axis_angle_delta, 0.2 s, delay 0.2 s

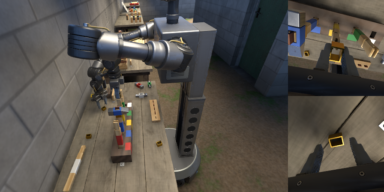R 554 -67 48, 0 0 -100, -63 -78 0, 55. L 376 163 300, 0 0 -100, 0 -100 0, 22. Base. Camera 235 891 818, -1 -80 -59, -100 5 -5

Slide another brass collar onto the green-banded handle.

right position: -0.1 0.0 -2.8
left position: 0.1 0.1 -2.1; rotation: 0.00 0.02 1.00 0.5; gripper: 0.0
base: 0.0 0.0 0.0
